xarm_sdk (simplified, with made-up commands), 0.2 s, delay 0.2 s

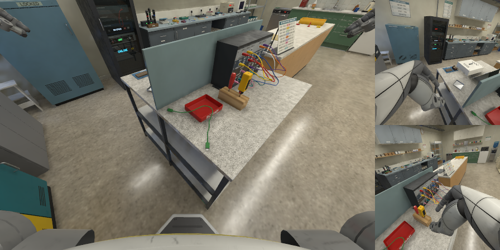R 523 -421 1341, 37 53 -77, 82 -57 -1, 18, tips 15 27 134, 17 75 135, 7 47 80, -11 43 71. L 523 424 1341, 37 -53 -76, -82 -57 0, 17, tips 15 -27 134, 16 -74 136, 7 -47 80, -11 -43 71. Base. Head 0 48. Camera 132 1 1412, 67 0 -74, 0 -100 0
right.set_servo_cartesian([522.8, -420.6, 1340.6, -179.5, -40.1, 54.7])
right.set_gripper_position(145)
right.move_thumb(14.6, 26.9, 134.5)
right.move_index(16.5, 74.7, 135.4)
right.move_middle(6.6, 47.0, 79.8)
right.move_ring(-10.7, 43.4, 71.2)
left.set_servo_cartesian([522.5, 424.5, 1341.5, 179.8, -40.2, -55.0])
left.set_gripper_position(143)
left.move_thumb(14.6, -26.9, 134.4)
left.move_index(16.1, -74.5, 135.6)
left.move_middle(6.6, -46.7, 80.4)
left.move_ring(-10.7, -43.3, 71.3)
base.move(0.0, 0.0, 0.0)
head.move(0.1, 47.9)

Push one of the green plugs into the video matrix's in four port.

right.set_servo_cartesian([522.9, -419.0, 1341.1, -179.6, -40.1, 54.8])
right.set_gripper_position(144)
right.move_thumb(14.9, 27.3, 134.1)
right.move_index(16.4, 74.5, 135.5)
right.move_middle(6.5, 46.8, 79.9)
right.move_ring(-10.7, 44.0, 70.8)
left.set_servo_cartesian([522.5, 426.1, 1341.1, 179.9, -40.2, -55.1])
left.set_gripper_position(145)
left.move_thumb(14.5, -26.3, 134.3)
left.move_index(15.6, -74.6, 135.8)
left.move_middle(6.5, -46.7, 80.5)
left.move_ring(-10.7, -43.3, 71.5)
base.move(58.6, 65.1, -5.2)
head.move(0.1, 47.7)
